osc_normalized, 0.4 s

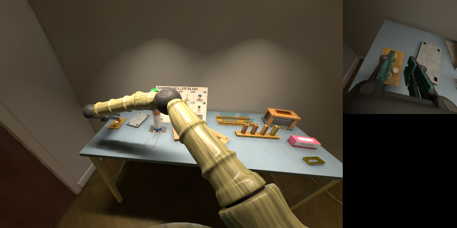R 933 274 99, 71 -24 -67, -32 -95 -1, 34. Head -11 34. Camera 137 -17 610, 81 -16 -56, -19 -98 0

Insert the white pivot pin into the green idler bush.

[0.041, -0.005, -0.159, 0.000, 0.000, 0.000, 0.39, 0.000, 0.000]
